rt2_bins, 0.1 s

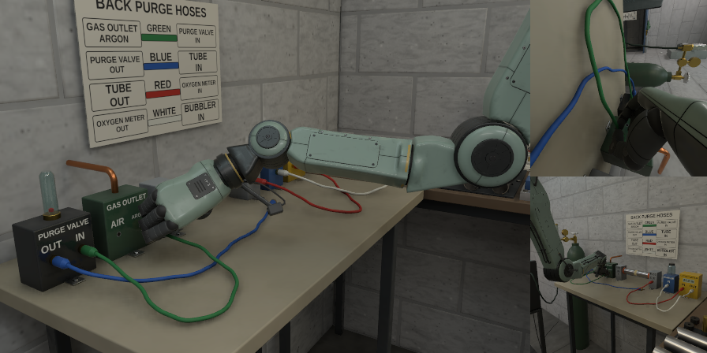R 650 384 897, 78 13 -62, -16 99 0, 0, tips 24 45 129, 26 63 131, 8 52 85, -13 49 75. Base. Camera -36 832 1207, 66 -71 -25, -73 -68 -1

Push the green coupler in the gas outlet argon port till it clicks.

0 129 128 128 128 128 128 255 128 127 129 128 129 129 128 128 127 128 128 127 128 128 128
